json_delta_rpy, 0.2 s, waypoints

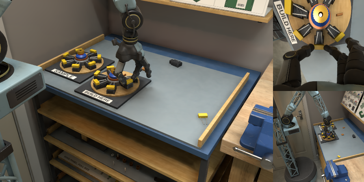R 534 -227 89, 4 9 -100, 94 -34 1, 30, tips 0 -26 175, 30 95 176, 0 27 178, -30 94 177. Camera -413 -760 718, 75 39 -54, 46 -89 0

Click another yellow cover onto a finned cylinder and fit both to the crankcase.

{"arm": {"position": {"x": -1.0, "y": -1.0, "z": -3.1}, "grip": 0.10, "thumb": {"thumb_x": 0.0, "thumb_y": 13.6, "thumb_z": -4.8}, "index": {"index_x": 0.0, "index_y": 0.8, "index_z": -0.5}, "middle": {"middle_x": 0.0, "middle_y": -21.8, "middle_z": -7.2}, "ring": {"ring_x": 0.0, "ring_y": 0.5, "ring_z": -0.5}}}
